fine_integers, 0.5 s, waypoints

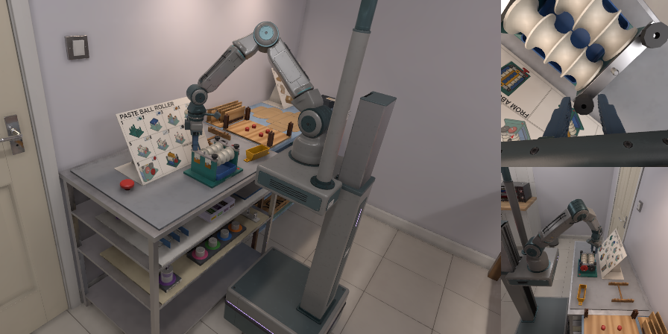R 482 227 151, 0 0 -100, -74 67 0, 34. Base. Camera -427 1211 804, 47 -74 -48, -80 -58 12
48237,22728,15073,12688,-28701,31,3433,0,0,0

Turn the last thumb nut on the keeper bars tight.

48274,22653,14940,3501,-31239,-54,33,-6,1,0
